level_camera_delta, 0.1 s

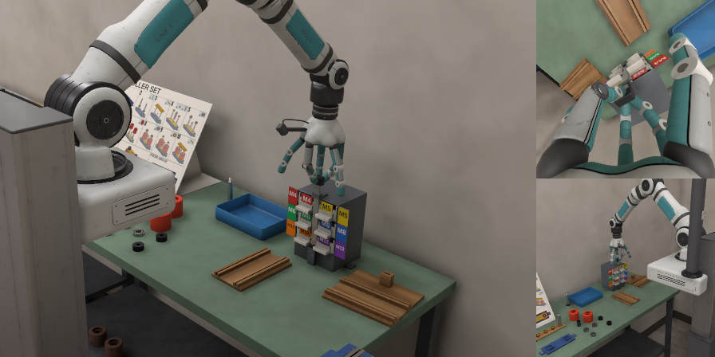R 145 616 1503, -3 100 -2, 68 4 74, 10, tips 0 -13 146, 89 -29 145, 7 11 145, -8 11 145, -89 -29 145. Base. Camera 852, 2 38 92, 100 -4 0

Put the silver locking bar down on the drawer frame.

R499511499500500500505t500529477i501500500m502478489r498477488l500500500 B500500500
